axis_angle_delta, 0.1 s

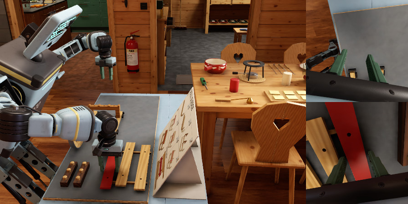R 512 -345 33, 0 0 -100, -100 1 0, 50. L 382 326 168, 0 -1 -100, 94 -34 0, 44. Base. Camera 746 -1314 777, -5 91 -42, 100 5 -1

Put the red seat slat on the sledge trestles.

right position: 0.0 0.0 -0.3
left position: 0.0 0.0 0.0
base: 0.0 0.0 0.0
